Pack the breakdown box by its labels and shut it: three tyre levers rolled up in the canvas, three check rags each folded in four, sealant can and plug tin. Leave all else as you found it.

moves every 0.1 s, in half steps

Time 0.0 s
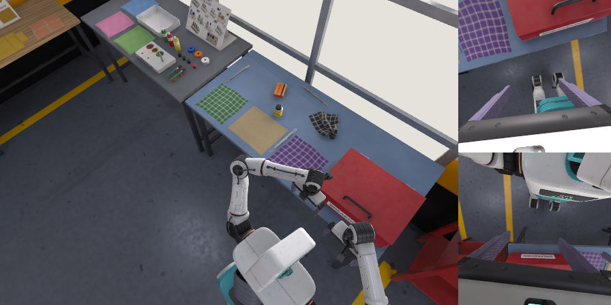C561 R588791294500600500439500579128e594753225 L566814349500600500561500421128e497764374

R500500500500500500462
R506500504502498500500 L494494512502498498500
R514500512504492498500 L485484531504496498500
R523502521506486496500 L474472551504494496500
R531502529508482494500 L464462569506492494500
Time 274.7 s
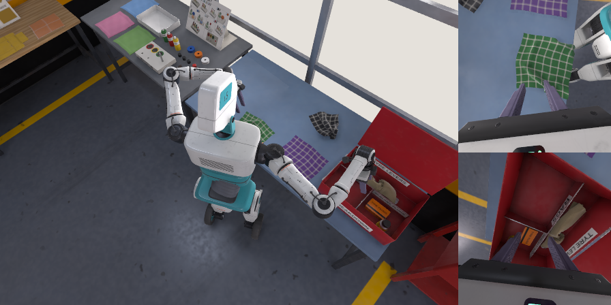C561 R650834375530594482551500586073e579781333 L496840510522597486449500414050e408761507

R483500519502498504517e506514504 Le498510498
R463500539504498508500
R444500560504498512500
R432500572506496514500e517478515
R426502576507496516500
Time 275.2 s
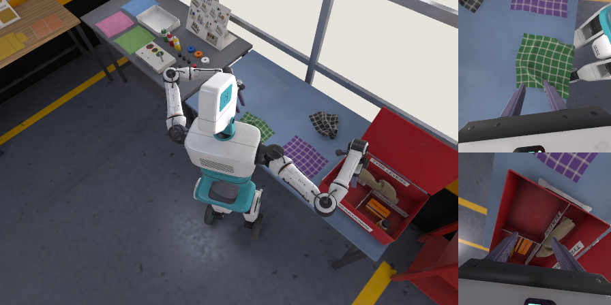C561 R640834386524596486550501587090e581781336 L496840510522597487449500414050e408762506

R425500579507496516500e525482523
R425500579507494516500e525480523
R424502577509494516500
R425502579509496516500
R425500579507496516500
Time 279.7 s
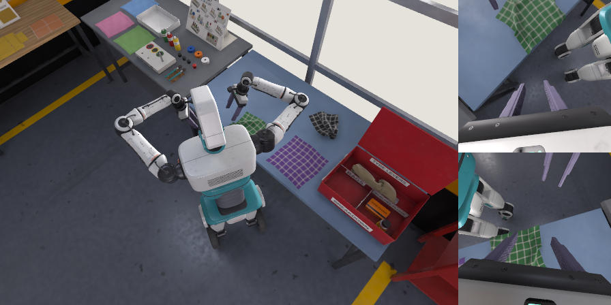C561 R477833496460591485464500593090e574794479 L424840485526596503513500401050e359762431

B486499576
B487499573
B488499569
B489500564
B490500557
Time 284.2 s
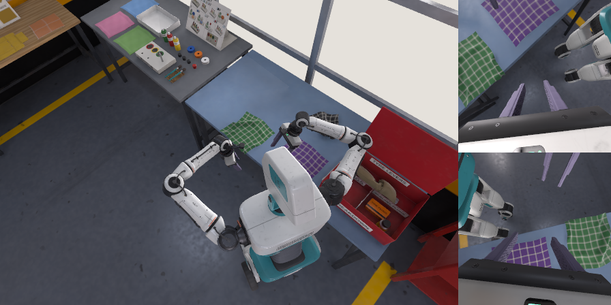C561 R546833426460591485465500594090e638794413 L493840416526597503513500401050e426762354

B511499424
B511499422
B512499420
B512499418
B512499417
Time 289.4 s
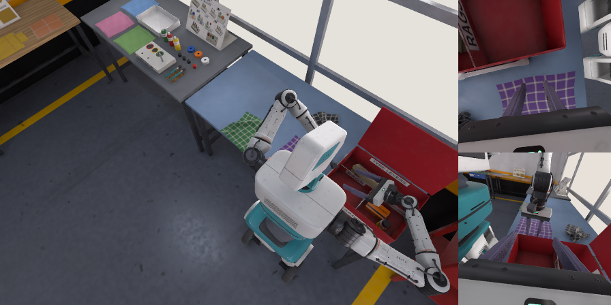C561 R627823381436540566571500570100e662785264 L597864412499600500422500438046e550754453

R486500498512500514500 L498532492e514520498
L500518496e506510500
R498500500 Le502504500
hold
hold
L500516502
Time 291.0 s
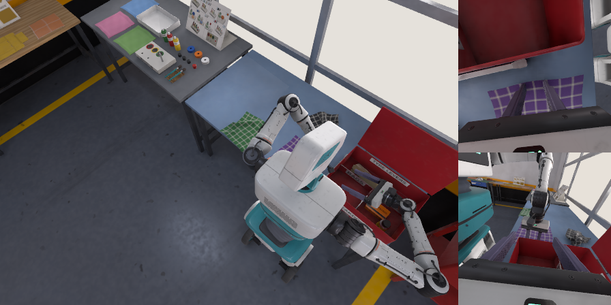C561 R626823381434534567571500570100e661786263 L597875411500600500422500438046e554761452

hold
hold
hold
hold
L498508502500500500491
hold
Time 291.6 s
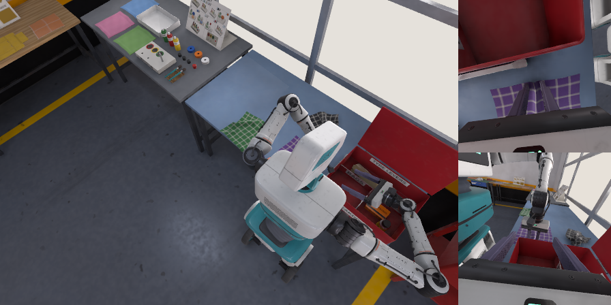C561 R626823381434534567571500570100e661786263 L597875411500600500422500438030e554761453

hold
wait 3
L498508500500500500490
L498508500500500500490
L498508500500500500490
L500508502500500500490
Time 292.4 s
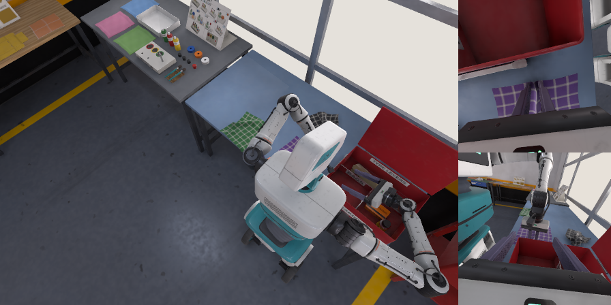C561 R626823381434534567571500570100e661786263 L597875411500600500422500438012e554761453

L500508502500500502490
L500508502500500502495
L498508502500500500495
L498508502500500500495
hold
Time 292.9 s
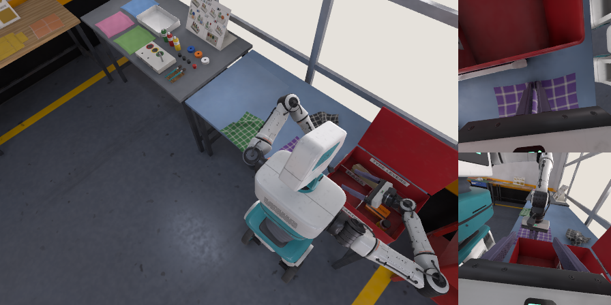C561 R626823381434534567571500570100e661786263 L597875411500600500422500438004e554761453

hold
hold
L498508500500500500500
hold
hold
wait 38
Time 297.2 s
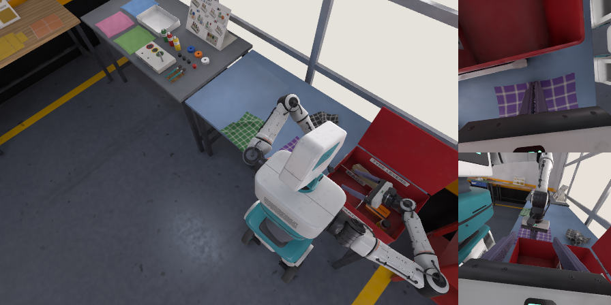C561 R626823381434534567571500570100e661786263 L597875411500600500422500438003e554761453

L498490502
L498468502500498500500
L500440502
L496424502500498500500
L496420504e470450501
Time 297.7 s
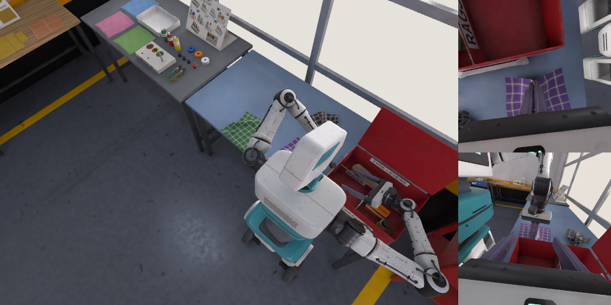C561 R626823381434534567571500570100e661786263 L596861412501600500423500437003e549754454

L496420504500498502500e470450499
L494420506500496502500e466456501
R500500500 L490422510e458460503
L485424517500498500500e452464504
L481424519500496500500e448468504
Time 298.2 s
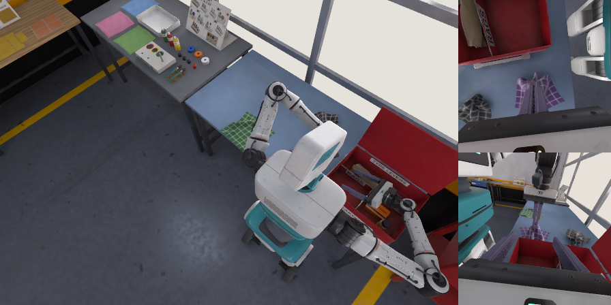C561 R626823381434534567571500570100e661786263 L594839415501600500424501435003e538742454

L479426523e446470504
L477428525500496502500e446474504
L475428525e446478502
L475428525500496502500e448480500
L475428525e450480498
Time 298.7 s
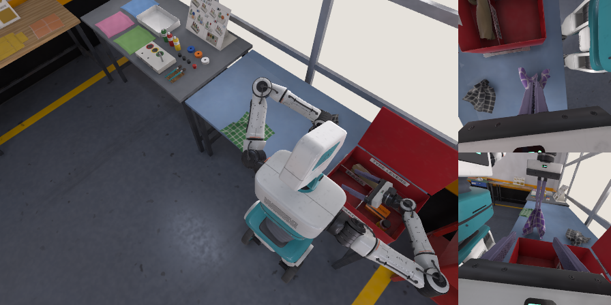C561 R626823381434534567571500570100e661786263 L588821421500600500426500432003e523735455

L475430525500498502500e452482496
L479434523500496500500
L481442521
L483454517500498502500
L488466512
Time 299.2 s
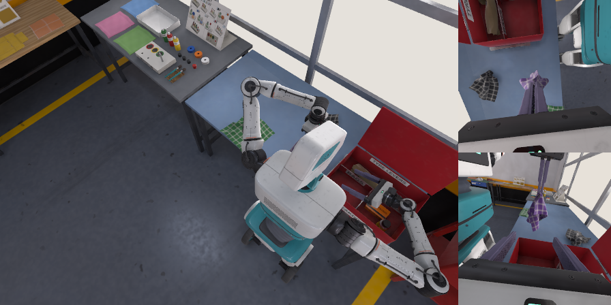C561 R626823381434534567571500570100e661786263 L582804427501600500428500430003e511732454

L494482506
hold
L500500502
hold
hold
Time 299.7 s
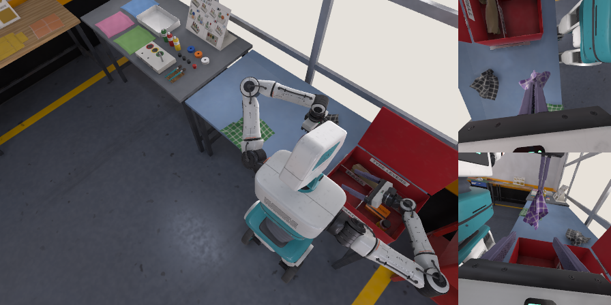C561 R626823381434534567571500570100e661786263 L581801428500600500428500430003e510732454

hold
hold
hold
hold
hold
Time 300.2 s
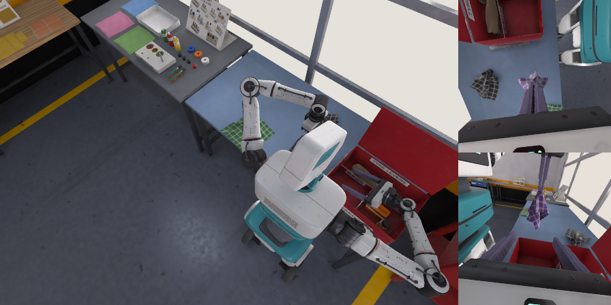C561 R626823381434534567571500570100e661786263 L581801428500600500428500430003e510732454

hold
hold
hold
hold
hold
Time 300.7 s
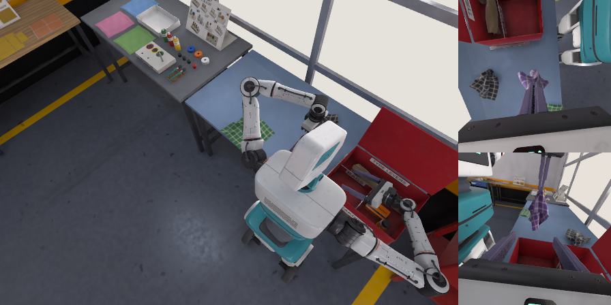C561 R626823381434534567571500570100e661786263 L581801428500600500428500430003e510732454

hold
hold
hold
hold
hold
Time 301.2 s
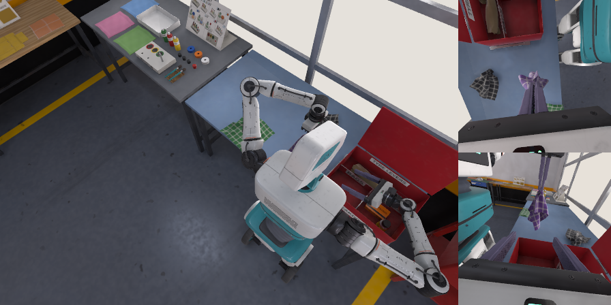C561 R626823381434534567571500570100e661786263 L581801428500600500428500430003e510732454

hold
hold
hold
hold
hold
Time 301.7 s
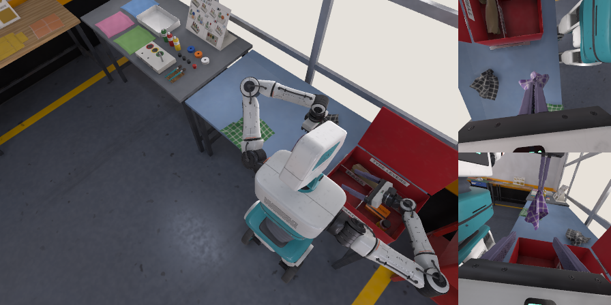C561 R626823381434534567571500570100e661786263 L581801428500600500428500430003e510732454

hold
hold
hold
hold
hold
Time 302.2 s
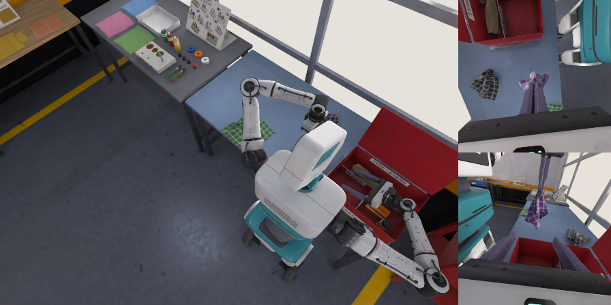C561 R626823381434534567571500570100e661786263 L581801428500600500428500430003e510732454

hold
hold
hold
hold
hold
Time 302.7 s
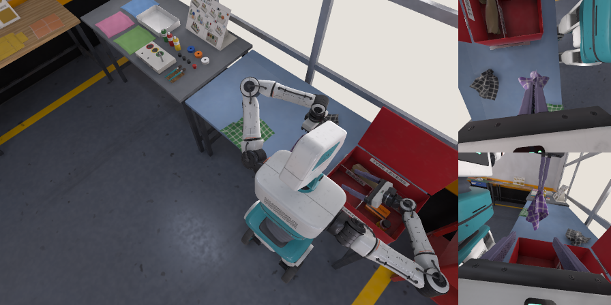C561 R626823381434534567571500570100e661786263 L581801428500600500428500430003e510732454

hold
hold
hold
hold
hold
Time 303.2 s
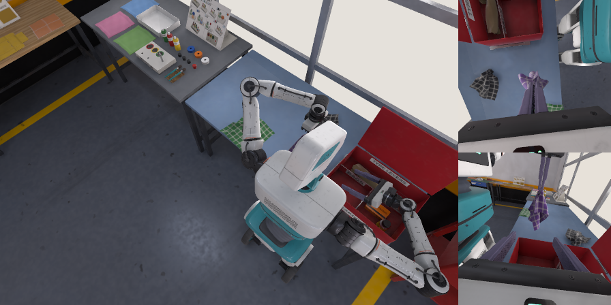C561 R626823381434534567571500570100e661786263 L581801428500600500428500430003e510732454

hold
hold
hold
hold
hold
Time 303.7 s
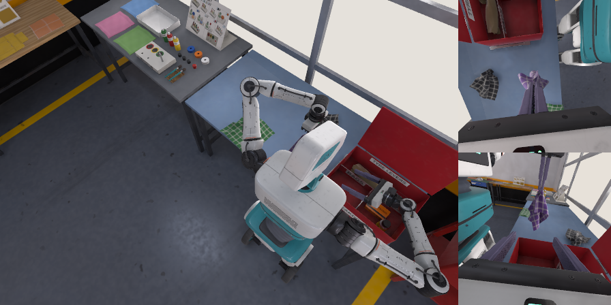C561 R626823381434534567571500570100e661786263 L581801428500600500428500430003e510732454

hold
hold
hold
hold
hold
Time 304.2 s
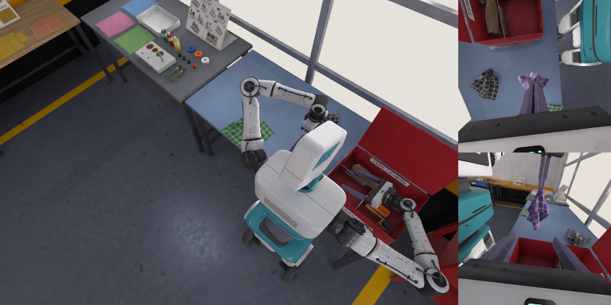C561 R626823381434534567571500570100e661786263 L581801428500600500428500430003e510732454

hold
hold
hold
hold
hold
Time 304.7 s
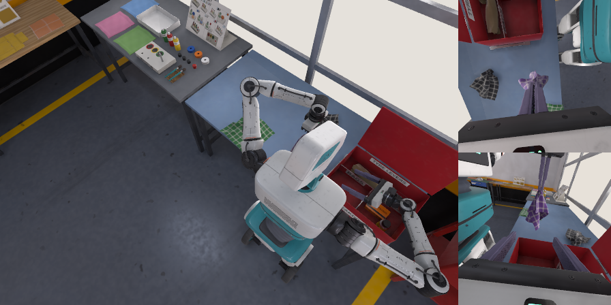C561 R626823381434534567571500570100e661786263 L581801428500600500428500430003e510732454

hold
hold
hold
hold
hold
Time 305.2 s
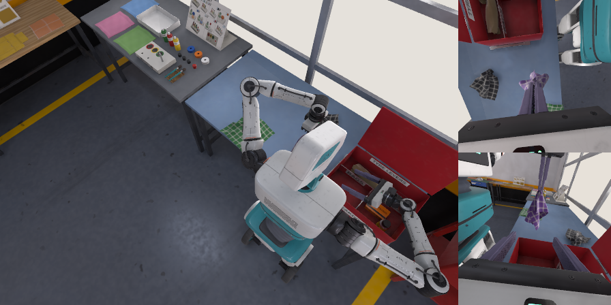C561 R626823381434534567571500570100e661786263 L581801428500600500428500430003e510732454

hold
hold
R486498514502502502460
R469498531504502504460
R453496546504500506460
R444494556506500506460
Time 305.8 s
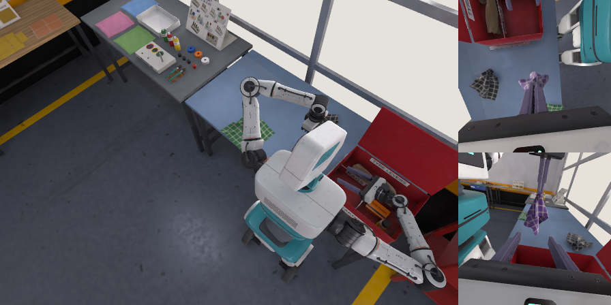C561 R620822387434531568572500570074e663790267 L581801428500600500428500430003e510732454

R440494560506500506462
R438494560506500506500
R440494560506500506500e516534565
R440494562506500506500
R440500562504502504500
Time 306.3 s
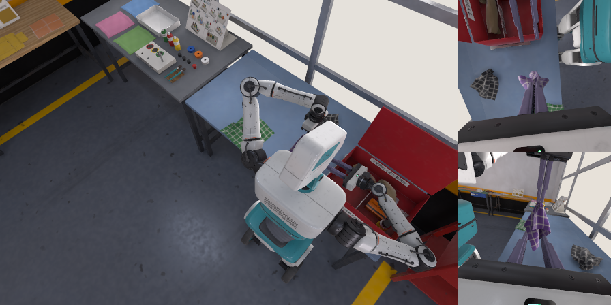C561 R601821406431522569571500570036e668802285 L581801428500600500428500430003e510732454

R442506560504502502500
R448510554
R454512548
R463512539
R473510529
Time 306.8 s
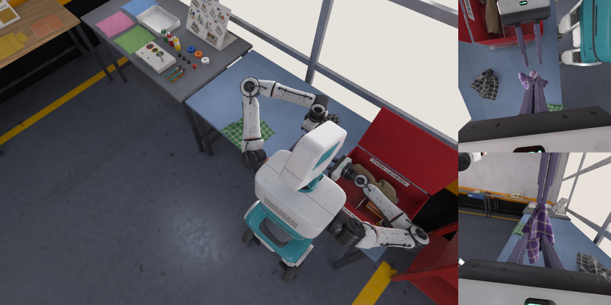C561 R588823419432521570571500570036e669805305 L581801428500600500428500430003e510732454

R486506514
hold
R502502500500500500500
hold
R500500500
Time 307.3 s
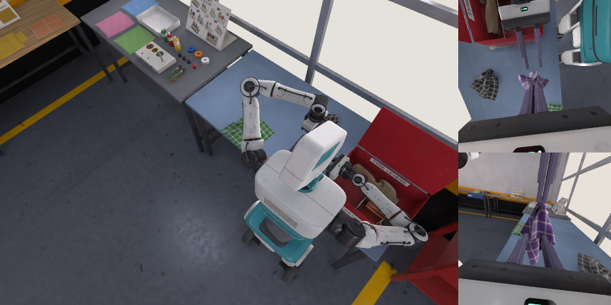C561 R587824421432521570572499570036e669805307 L581801428500600500428500430003e510732454

hold
hold
hold
hold
hold
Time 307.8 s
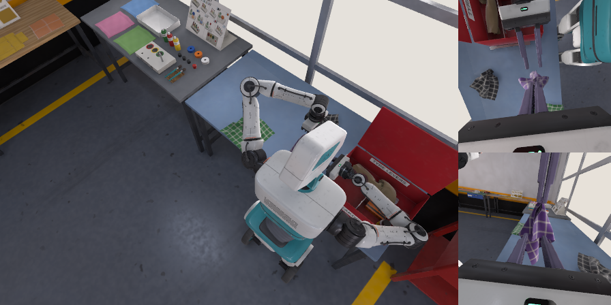C561 R587824421432521570572500570036e669805308 L581801428500600500428500430003e510732454

hold
hold
hold
R488502510502500504492
R479504519504500506500
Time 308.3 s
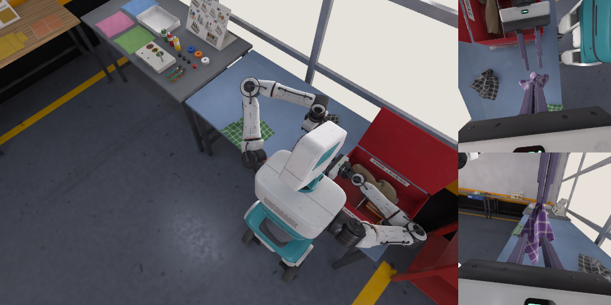C561 R586824421432520570572500570036e669806308 L581801428500600500428500430003e510732454

R475506523506500506500
R475506525508500506500
R473504523508500508500
R477504521506502506500
R486502514504502504500
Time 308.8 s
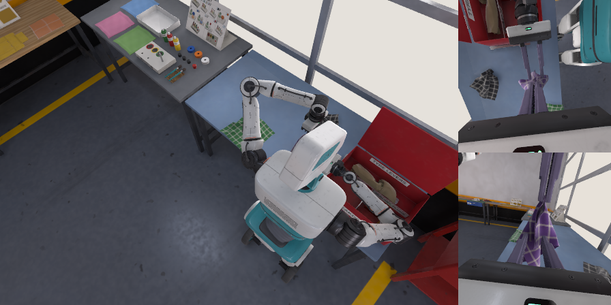C561 R579825428431511571572499570036e663816314 L581801428500600500428500430003e510732454

R496502504500500502500
hold
hold
hold
hold
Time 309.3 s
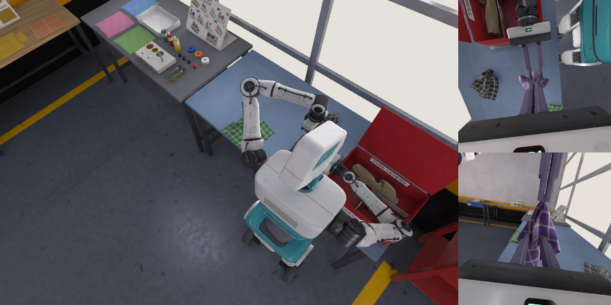C561 R579825428431510571572500570028e662817315 L581801428500600500428500430003e510732454

hold
hold
hold
hold
hold
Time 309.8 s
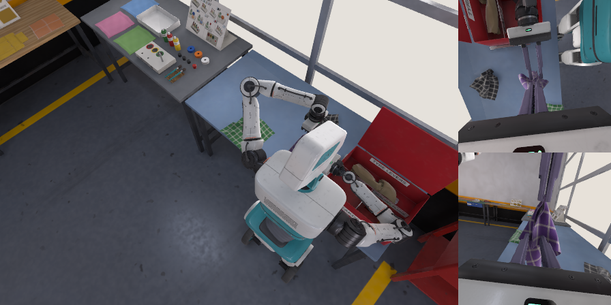C561 R579825428431510571572500570028e663817315 L581801428500600500428500430003e510732454

hold
hold
hold
hold
hold
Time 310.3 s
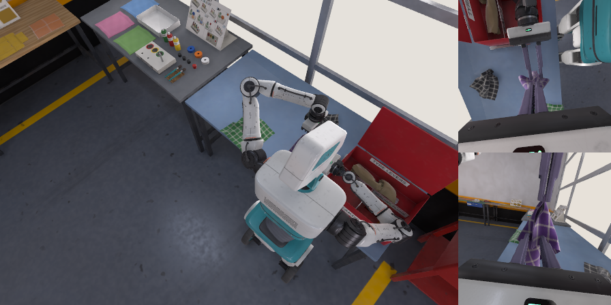C561 R579825428431510571572500570028e663817315 L581801428500600500428500430003e510732454

hold
hold
hold
hold
hold
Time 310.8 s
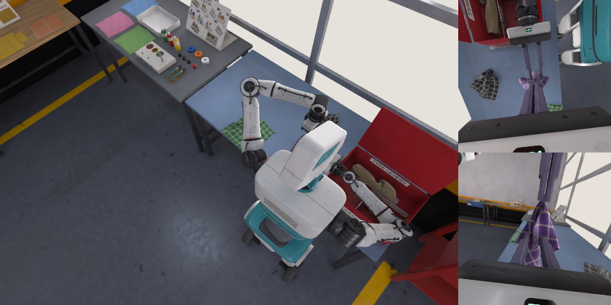C561 R579825428431510571572500570028e663817315 L581801428500600500428500430003e510732454

hold
hold
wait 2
R500500500500500500472
hold
hold
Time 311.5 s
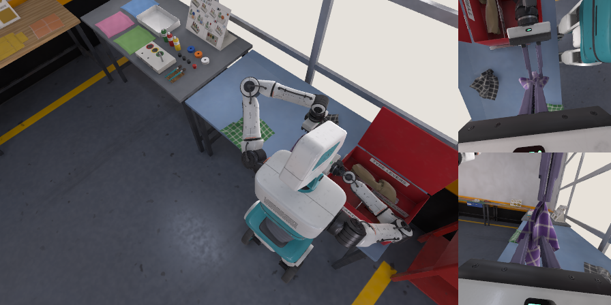C561 R579825428431510571572500570028e663817315 L581801428500600500428500430003e510732454

hold
hold
hold
hold
hold
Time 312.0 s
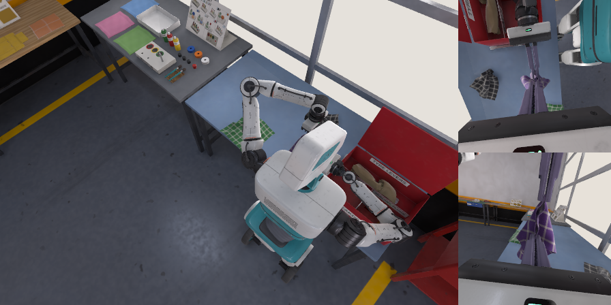C561 R579825428431510571572500570003e663817315 L581801428500600500428500430003e510732454

hold
hold
hold
hold
hold
hold
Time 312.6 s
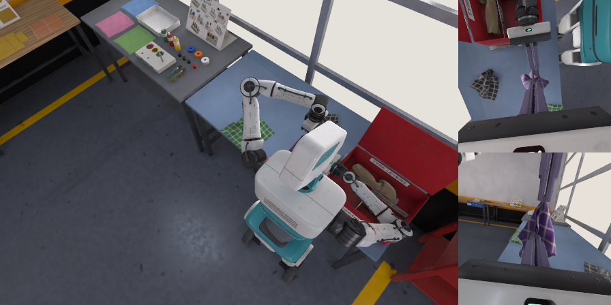C561 R579825428431510571572500570003e663817315 L581801428500600500428500430003e510732454

hold
hold
hold
hold
hold
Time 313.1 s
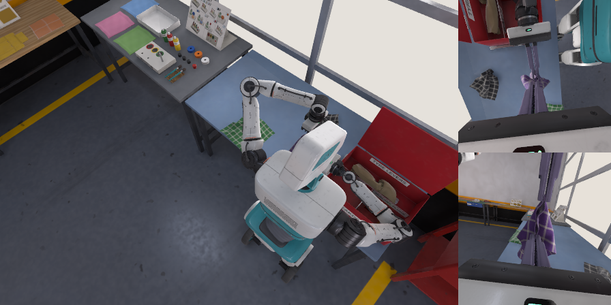C561 R579825428431510571572500570003e663817315 L581801428500600500428500430003e510732454

hold
hold
hold
hold
hold
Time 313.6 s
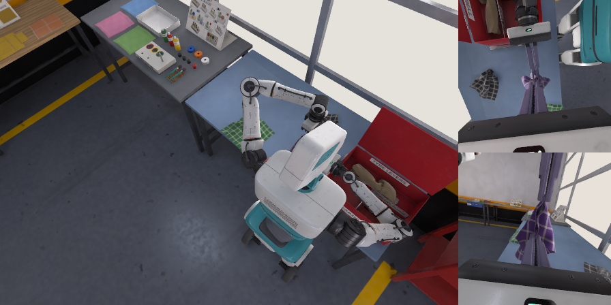C561 R579825428431510571572500570003e663817315 L581801428500600500428500430003e510732454

hold
hold
hold
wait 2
R502492496496500494500 L500494502500498498500
R510484492490500488500 L498490506498496496500
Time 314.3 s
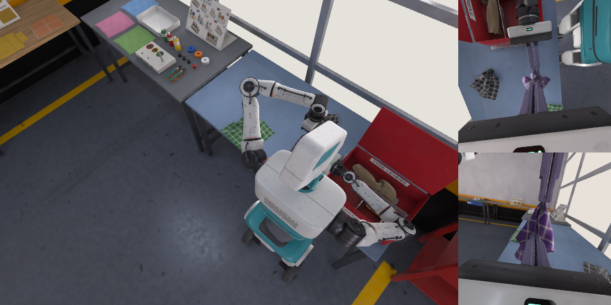C561 R579824428431514571572500570003e664814316 L581800428501600500429500430003e510732454

R518478489483500485500 L494486508496496496500
R520474487481498483500 L494484508496496494500
R522470485479498481500e525346521 L494482510494496492500e472504501
R523468483477500479500e508356512 L494484510494496492500e482500499
R525466483477500477500e498378502 L496486510494494492500e474510503
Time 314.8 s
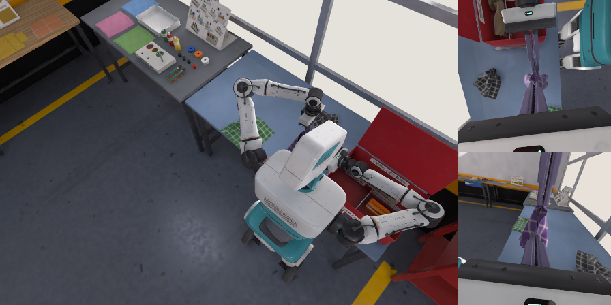C561 R585817424435536567571500570003e674775322 L580797431506600495432501427003e503733455

R525466483477500477500e494408496 L498488508494494492500e474514503
R523466483477500477500 L498490506492494492500
R523466481477500479500 L500492506492494492500
R523468481477500479500 L502496504494494492500
R523468483477500477500 L504500500494494492500
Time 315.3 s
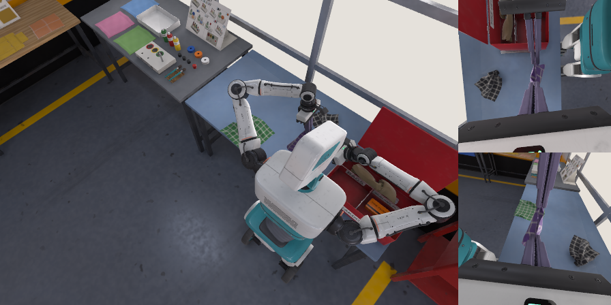C561 R592807419447564555572500570003e671754320 L580794432516598488436501423003e497737456

R525466483477500477500 L504504498494494492500
R525466481477500477500 L506504498494494492500
R523468481479500479500 L508506496494494494500
R521472483479500481500 L508508494496494494500
R520476487483500485500 L508508496496496496500
